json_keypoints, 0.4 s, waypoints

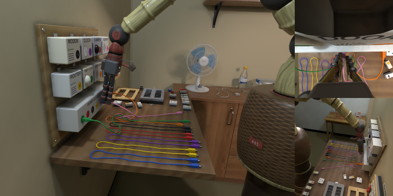R 699 -373 126, 18 -9 -98, -46 -89 0, 11. Base. Camera 860 451 405, -38 -87 -31, -92 38 4
{"arm": {"points": [677.4, -362.0, 243.2, 705.7, -359.6, 125.5, 691.6, -387.0, 125.6]}, "base": [0.0, 0.0, 0.000]}

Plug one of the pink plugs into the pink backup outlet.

{"arm": {"points": [682.4, -363.0, 242.1, 709.4, -366.4, 124.8, 700.3, -384.2, 125.0]}, "base": [0.2, -0.1, 0.000]}
